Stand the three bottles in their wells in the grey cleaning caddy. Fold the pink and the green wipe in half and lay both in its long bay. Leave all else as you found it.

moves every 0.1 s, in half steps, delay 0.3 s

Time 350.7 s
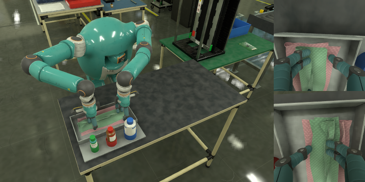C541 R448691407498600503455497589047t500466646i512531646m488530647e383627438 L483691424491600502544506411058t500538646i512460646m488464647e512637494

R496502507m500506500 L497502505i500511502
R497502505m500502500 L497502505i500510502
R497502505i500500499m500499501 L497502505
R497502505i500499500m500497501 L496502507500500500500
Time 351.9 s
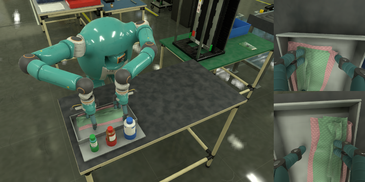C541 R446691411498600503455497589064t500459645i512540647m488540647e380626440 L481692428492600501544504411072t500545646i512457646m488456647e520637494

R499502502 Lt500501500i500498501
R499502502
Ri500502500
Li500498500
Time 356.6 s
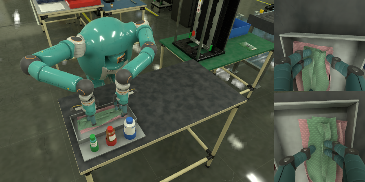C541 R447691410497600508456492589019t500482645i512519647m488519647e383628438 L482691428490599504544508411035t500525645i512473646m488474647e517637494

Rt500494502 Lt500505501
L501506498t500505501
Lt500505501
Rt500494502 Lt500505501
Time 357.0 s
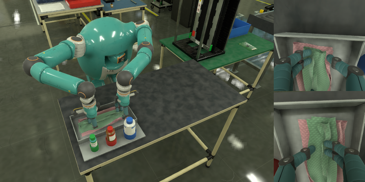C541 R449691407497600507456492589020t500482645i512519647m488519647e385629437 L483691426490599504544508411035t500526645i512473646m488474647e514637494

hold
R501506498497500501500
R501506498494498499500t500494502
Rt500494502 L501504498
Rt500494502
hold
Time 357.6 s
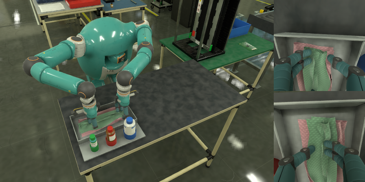C541 R449691407497600506455493589021t500481645i512518646m488519647e384628437 L483691425490599503544508411037t500528645i512473646m488474647e514637494

hold
R500506500500502500500t500485501i500510500m500509500 L500506500t500513501i500491500m500491500
R498506504496502498500t500479500i500516500m500516500 L500506500499498497500t500521500i500486500m500485500
R497506505t500478500i500517500m500517500 Lt500523499i500487500
R495506504t500483499i500514499m500511499 L501506498498500499500t500518499
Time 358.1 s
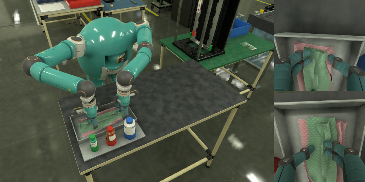C541 R449691407497600504455495589022t500480646i512518646m488519646e384628437 L483691425490599504544508411038t500529646i512473646m488474647e514637494

R496504503501500498500m500506500 Lt500511499
R498504504t500503500i500498500m500497500 Li500501500m500501500
R497504505500500500500t500515499i500489500m500490500 L500506500t500493501i500506500m500506500
R497504505t500522497i500484499m500486498 L502506501500500500500t500484500i500510499m500510499
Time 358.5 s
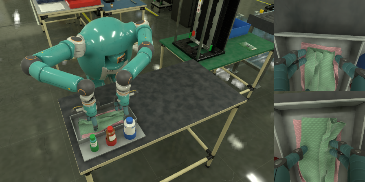C541 R448691408499600502455497590058t500459645i512535646m488534646e382628438 L483691425491600502545505411073t500550645i512460647m488460647e515637494

R497506505500500500500t500518497i500486498m500488498 Lt500479499i500512498m500512498
Rt500512497i500490498m500491498 Lt500484499i500509499m500510499
R499502502t500504500i500495500m500495500 Li500507499m500507499
Rt500500501 Li500505500m500505500
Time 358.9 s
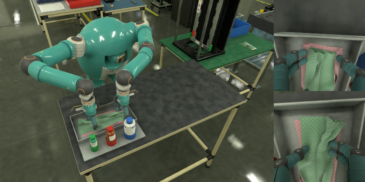C541 R448691409499600502456498590034t500473644i512525645m488524645e381628439 L483691425492600501545504411059t500543645i512466646m488466646e516637494

Rt500498502i500500501m500500501 Lt500499501i500504501
Rt500498502i500500501 Lm500502501
Rt500497501i500501501m500501501 Lt500501501i500501501
Rt500497501 Lt500500501
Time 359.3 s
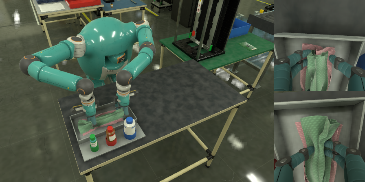C541 R447691410499600502456498590022t500480643i512519645m488518645e380628439 L483692425492600501545505411039t500531644i512475645m488475645e516637494

Li500501500m500501500
R497504501t500497501i500502501m500502501 L499504502498500499500t500501500i500499500m500499500
R496504503t500495501i500506501m500506501 L497504505495500497500t500503500i500494500m500494500
R497504505t500492501i500509501m500509501 L496504507t500505500i500489500m500490500
R497504505i500509501m500509501 L497504505t500505500i500489500m500490500
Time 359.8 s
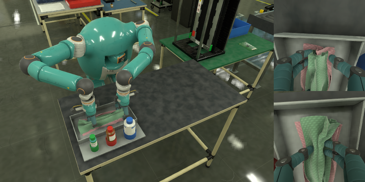C541 R447691410499600502456498590024t500478644i512519646m488519645e380628439 L483692425492600501545504411037t500531645i512476646m488476646e517637494

R496504503t500493502i500508501m500509501 L496504503500502500500t500504501i500490501
R497504501t500495501i500506500 Lt500503501i500493501
Rt500495501i500505500m500506500 Lt500503501i500494501
Rt500496501m500504500 L500504500
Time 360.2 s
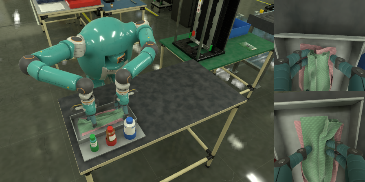C541 R447691411499600502456498590037t500472645i512527646m488526646e380628439 L482692427493600498545502411051t500535645i512468646m488467646e520637494

Ri500501500
Rt500500501i500499500m500500501
R500506500500500500500t500505499i500496499m500496499
Rt500507499i500494499m500494499 Lt500505500i500494500m500496500
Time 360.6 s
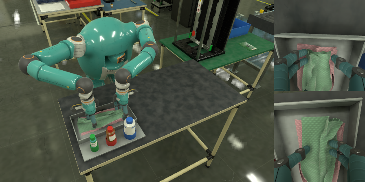C541 R447691411499600502456498590046t500469645i512532647m488532646e379628439 L482692427493600498544501410056t500537646i512463647m488465646e520637494

R500504500499498502500t500503499i500497499m500496499 L502504496500498500500t500512500i500488499m500491500
R497504501t500496500i500503500m500502500 L503504495t500513500i500487499
Rt500491501i500507501m500507501 L504502493t500510500
R499502502500500500500t500490501i500507501 L504500493t500501500i500493500
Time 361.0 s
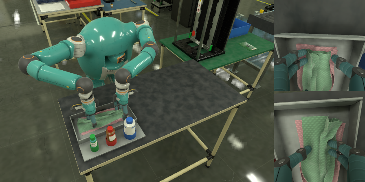C541 R447691411499600501455499589037t500474645i512527646m488528646e379628440 L482692427493600498545501411064t500541646i512459646m488462646e520637494

Rt500491501i500505501m500507501 L503500495i500498501m500501501
Rt500493501i500504501m500506501 L503500495t500494500i500506501m500504500
Ri500503500 Lt500491500i500511501m500508500
Ri500503500 Lt500487499i500514500m500510499
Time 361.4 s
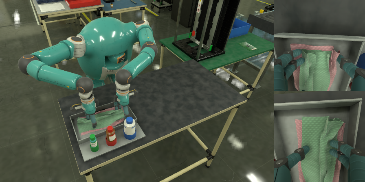C541 R447691411499600501455499589051t500465645i512533646m488533646e379628440 L483692425493600498545502411079t500549646i512449646m488456646e519637494

Rm500504500 L501502498
Rt500498500i500502500 Li500508499m500506499
Lt500496500i500506500m500505500
Rt500502500i500499500m500499500 Lt500498500i500505500
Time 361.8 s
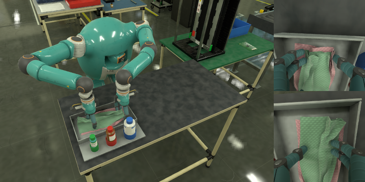C541 R447691411499600501455499589056t500462646i512536647m488536647e379628440 L483692425493600498545502411056t500537645i512461646m488465646e518637494

R500504500500500500500t500506499i500495500m500495500 L501502498
Rt500510498i500493499m500492499 L501504498m500502500
hold
Rt500505500i500495500m500495500 Lt500501500
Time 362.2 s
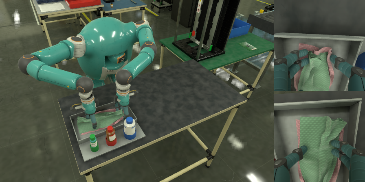C541 R447691411499600500455499589055t500464646i512535647m488536646e379628440 L483692425493600498545502411049t500533645i512466646m488470646e518637494

Rm500497500 Lm500501501
Rt500500501
hold
hold
Rm500499501
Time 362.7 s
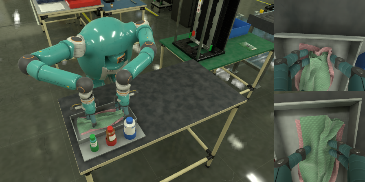C541 R447691411499600501455499589040t500472645i512528646m488529646e379628440 L483692425493600498545502411049t500534645i512466646m488471647e518637494

R499496502 L500496500
R497482505t500499500 L498484504
R497464505 L495464504
R498448504t500496500i500504500m500504500 L495448504t500503501i500497501m500493500
R499442502t500493500i500507500m500507500 L498444504t500511501i500488501m500485500
R499448502 L498448504m500485500
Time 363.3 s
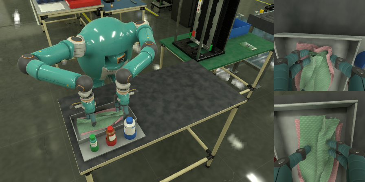C541 R446687412499600501455499589040t500471645i512528646m488528647e378627440 L483688425493600498545501411048t500534645i512467646m488471647e519635494

R499464502 L499464502t500508500
L500484500
R500496500
hold
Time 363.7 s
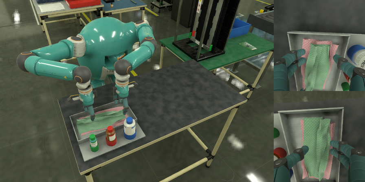C541 R446677412499600500455499589052t500465645i512534646m488534647e378624441 L483678426493600498545501411070t500544646i512457647m488457647e518629495

hold
hold
hold
L499498502
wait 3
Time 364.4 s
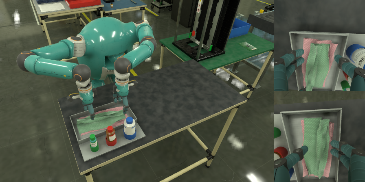C541 R446676412499600501455499589053t500464645i512534646m488535647e378624441 L483677426493600498545501411073t500545646i512456647m488456647e517629495

R497502501t500508500i500492500m500492500 L500502500t500492500i500508500m500508500
R497504501502500501500t500511500i500488500m500488500 L497504501499500502500t500488500i500511500m500512500
R495506502504500502500t500511500i500488500m500488500 L497506501498500504500t500488500i500512500m500512500
R494508503504500502500t500511500i500489500m500489500 L499506502499500506500t500488500i500512500m500512500
R494508503504500502500t500503500i500498500m500497500 L499508502499500506500t500488500i500513500m500512500
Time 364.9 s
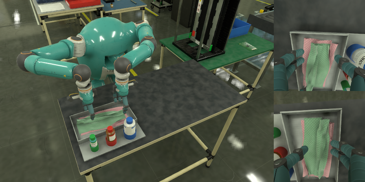C541 R446677413499600501455499589047t500468645i512531646m488531647e378624441 L482677426493600498545501411066t500542646i512459647m488459647e518629495

R494508503505500503500t500501500i500498500m500497500 L496510503499500506500t500488500i500513500m500513500
R494508503505500503500t500502500i500498500m500498500 L495510502498500508500t500497499i500503499m500502499
R494510503505500503500t500508498i500493498m500493498 L496510503497500510500t500492498i500506498m500506498
R494510503505500503500t500500501i500499500m500499500 L496510503498500508500t500498499i500502499m500502499
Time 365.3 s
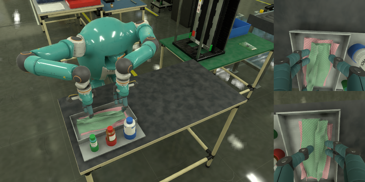C541 R444678413498600504455496589026t500478645i512521646m488521647e378625441 L482679427489599497545502411036t500527646i512474647m488474647e521631495

R493508505505500503500t500505499i500496499m500495499 L496510503498500508500t500493499i500507499m500506499
R491508504505500503500t500498501i500502501m500502501 L496510503498500508500t500490497i500509498m500509498
R492508502t500504499i500498500m500498500 L496510503498500508500t500499501i500501501m500501501
R495508502504500502500t500499501i500501501m500502501 L496508503499500506500t500500501i500500501m500500501
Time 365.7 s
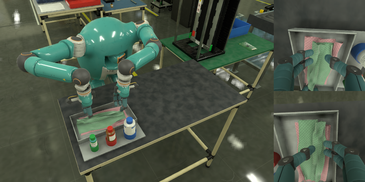C541 R443680414496600508455491589019t500481645i512517646m488517646e378625441 L481681427483598495545504411024t500520644i512480646m488479646e526633495

R496506503504500502500t500499501 L499506502500500504500t500505503i500497502
R496506503504500502500 L497504501t500503501m500499501
R496504503m500501500 L497504501498500504500i500499500
R497502501
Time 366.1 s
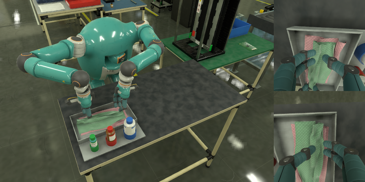C541 R441682415494599511455488589017t500482645i512517646m488517646e378626441 L480683428478597494545505411017t500517645i512483646m488483646e529635496

hold
hold
R501514498 L500512500
R502526496 L499526502
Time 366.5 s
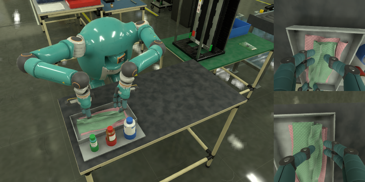C541 R441682415494599512456487589019t500481646i512518647m488518647e378626441 L479683428476597494545505411020t500519645i512482647m488482647e530636496

R502532496e504504497 L499532502
R502526496e506502497 L499528502
R501516498e503498499 L499516502
Re500500500
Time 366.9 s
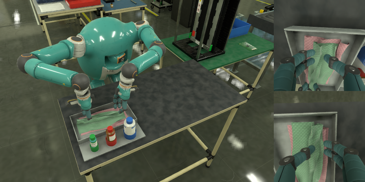C541 R441686415494599512456487589019t500481646i512518647m488518647e378627440 L479687428476597494545505411020t500519645i512482646m488482647e531638496

L500500500
hold
hold
Rt500505500i500495500m500495500 Lt500495500i500505500m500505500
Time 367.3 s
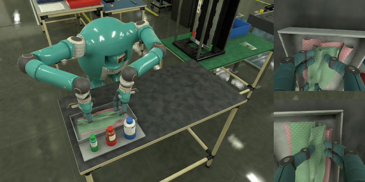C541 R441689414494599512455487589019t500481646i512518647m488518647e378627440 L479690428476597494545505411020t500519645i512482646m488482647e531639496

hold
Rt500506500i500495500m500495500 Lt500495500i500505500m500506500
Rt500506500i500495500m500495500 Lt500495500i500505500m500506500
Rt500505500i500495500m500495500 Lt500495500i500505500m500506500
Rt500505500i500495500m500495500 Lt500495500i500505500m500506500
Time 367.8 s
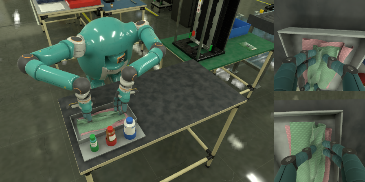C541 R441689414494599512456487589010t500486646i512513647m488514647e378627440 L479690428476597494545505411011t500515645i512486647m488486647e531639496

Rt500505500i500495500m500494500 Lt500495500i500505500m500506500
Rt500505500i500495500m500494500 Lt500495500i500505500m500506500
Rt500506500i500494500m500494500 Lt500495500i500505500m500506500
Rt500505500i500494500m500494500 Lt500494499i500506499m500506499
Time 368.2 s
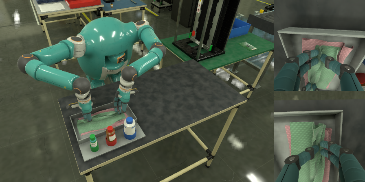C541 R441689414494599512456487589000t500492646i512508647m488508647e378627440 L479690428476597494545505411000t500509646i512491647m488493647e531639496

Rt500503499i500498499m500497499 Lt500498499i500507499
Rt500509496i500493497m500492497 Lt500493497i500506498m500507497
Rt500515492i500488494m500487494 Lt500487494i500510495m500511495
Rt500517491i500487494m500486493 Lt500481491i500514493m500515493
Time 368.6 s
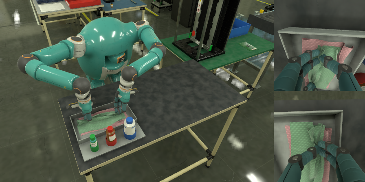C541 R441689414494599512456487589000t500496646i512504647m488504647e378627440 L479690428476597494545505411000t500509647i512494648m488496648e531639496

Lt500481491
Lt500482491m500514493
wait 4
R500490500502500501500 L499490502502500501500
R499478502 L497480505
R501472503 L496474507504500502500
R498472504 L496474507
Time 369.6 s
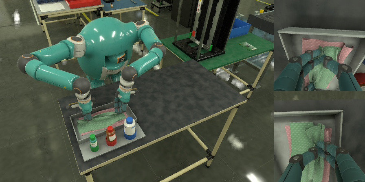C541 R441689415494599512456486589000t500499645i512502646m488502647e378627440 L479689428476597494545505411000t500507646i512494647m488497648e531639496

R499472502 L496476507504500502500
R499476502 L499478506
R500486500
Rt500496500i500502500m500502500 L500496500
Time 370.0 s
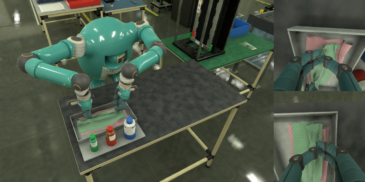C541 R441683415494599512456486588000t500499645i512502646m488502647e378625441 L478684430475597496545508411000t500507646i512494647m488497648e531636496

R500500500
hold
Rt500501500i500500499m500500499
Rt500501500i500499500m500499499
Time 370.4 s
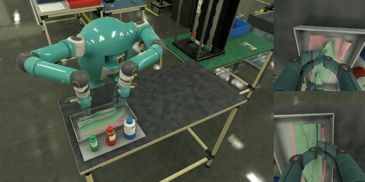C541 R441680415494599513456486588000t500497645i512503646m488503647e378625441 L478682430475597497545509411000t500507646i512494647m488497648e531635496

hold
Ri500499500m500499500
Rt500499500i500501500m500501500
hold
Rm500500499
Rt500500499i500499500m500499500
Rm500499500
Rt500501500
Rt500501500
hold
Rt500500499i500501500
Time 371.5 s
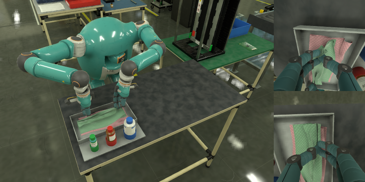C541 R441680415494599513456486588000t500496645i512503646m488503646e378625441 L478682430475597497545509411000t500507646i512494647m488497648e531635496

R497500496t500499500i500502500m500501500
R495502488502500501500t500492501i500508501m500507501
R492506480t500485501i500515501m500514501
R490508477t500483501i500514500m500514500
R492508477502500501500t500489500i500511500m500512500
R495508479
R499512484502500501500
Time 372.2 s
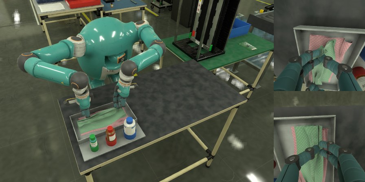C541 R440681412493599513456485588009t500486645i512512647m488512647e379626440 L478682430475597497545509411000t500507646i512494647m488497648e531635496

R500516487m500501500
R501516489502502501500
R505514491
R506512494
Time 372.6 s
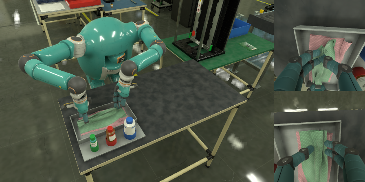C541 R439683408493599515456483588025t500478645i512520647m488520647e380627439 L478682430475597497545509411000t500507646i512494647m488497648e531635496

hold
hold
hold
R497506501500498500500
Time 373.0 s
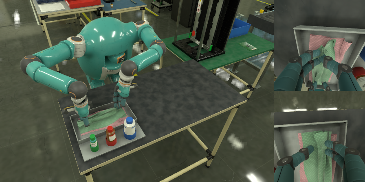C541 R439686407492598516457482588025t500478645i512520647m488520647e382628438 L478682430475597497545509411000t500507646i512494647m488497648e531635496

R497514501
R500518500
R500516500
hold
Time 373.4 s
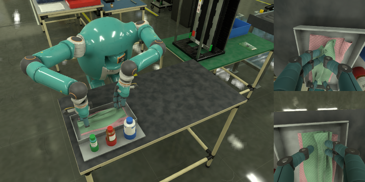C541 R439688407492598516456483588025t500478645i512520647m488520647e381628438 L478682430475597497545509411000t500507646i512494647m488497648e531635496

hold
hold
R499500502498500499500t500504501i500494500m500494500
R497502505496500498500
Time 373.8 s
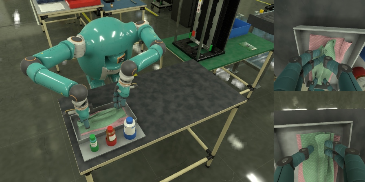C541 R439690407492598516456483588025t500478645i512520647m488520647e381629438 L478682430475597497545509411000t500507646i512494647m488497648e531635496

R496504507495500497500t500505500i500494500m500494500
R498504508493500496500t500506500i500494500m500494500
R496502507493500496500t500506500i500494500m500494500
R497502505495500497500t500506500i500494500m500494500
Rt500506499i500494499m500494499
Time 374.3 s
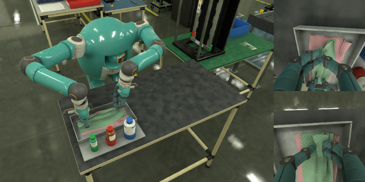C541 R439690408494599512455486588015t500483646i512515647m488515647e379629440 L478682430475597497545509411000t500507646i512494647m488497648e531635496

Rt500506499i500494499m500493499
Rt500506500i500494500
Rt500505500i500495500m500495500
Rt500506500i500494500m500494500
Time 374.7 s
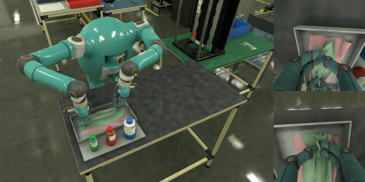C541 R438690409495599509455490589002t500489646i512508647m488508647e377628440 L478682430475597497545509411000t500507646i512494647m488497648e531635496

Rt500503499i500497499m500497499
Rt500510495i500492496m500492496
Rt500516492i500487494m500487494
Rt500520490i500484493m500484493
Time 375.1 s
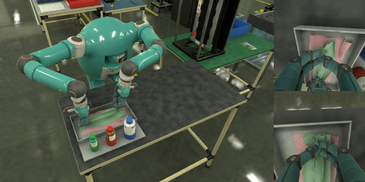C541 R438690409495599509455489589000t500491647i512506648m488506648e377628440 L478682430475597497545509411000t500507646i512494647m488497648e531635496

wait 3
R499484502498500499500 L499492502
R498466504 L499482502
R497456505496500498500e491482509 L498476504498500499500
R498452504496500498500e490478511 L498474504
R496450503496502498500 L498474504496500498500
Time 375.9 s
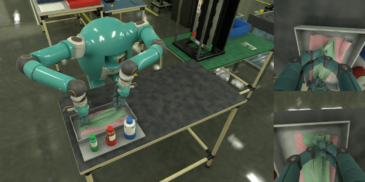C541 R438687409495600509455490589000t500492647i512505648m488505648e376627441 L478680431475597497545509411000t500507646i512494647m488497648e531634496

R498452504496502498500 L496474503
R498456504496500498500 L496478503
R498462504 L499482502498500499500
R499478502 L500490500
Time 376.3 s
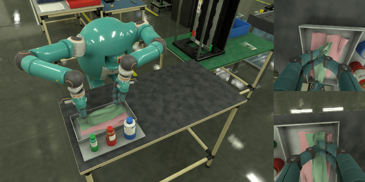C541 R438677410497600506456494590000t500492647i512505648m488505648e375624443 L478675431476597495545506411000t500507646i512494647m488497648e531631497

L500496500
R500500500
hold
hold
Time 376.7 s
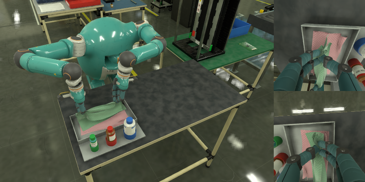C541 R437671410498600505456495589000t500492647i512505648m488505648e374622443 L477672431476597494545505411000t500507646i512494647m488497648e531630497

hold
R499486502498500499500 L499488502
R497470505496500498500 L497474505499500497500
R493450512495500497500 L494458511498500495500
R488440519495500497500 L491448518497500494500
R481442531495500497500 L484446530497502494500
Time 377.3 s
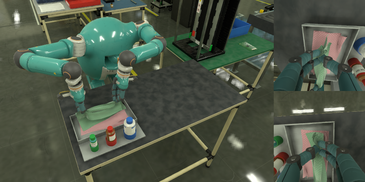C541 R437668411498600504456496589000t500492647i512505648m488505648e374622444 L477670432477597494545505411000t500507646i512494647m488497648e531628497

R476452546 L478456542499502493500
R466470564498500499500 L468472556502500492500
R459488573 L461486565504500493500
R456500579 L458498571503500495500
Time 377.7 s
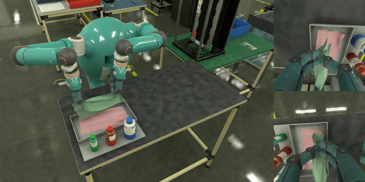C541 R434657417500600500456500590000t500492647i512505648m488505648e369619448 L474659438482598492544501410000t500507646i512494647m488497648e531621499

R455506580 L460504572503500495500
R455512580 L460510572503500495500
R456518579 L460516572505500496500
R457522577 L461520570
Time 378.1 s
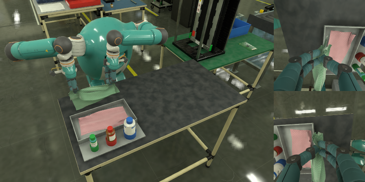C541 R425656434501600499455501590000t500492647i512505648m488505648e357619457 L466658453487599493544500410000t500507646i512494647m488497648e532618500

R459522573e455514555 L462524568503500499500
R465522563e460518549 L464524564501500498500
R472522549 L467524557502500496500
R487530525498500499500 L476526541
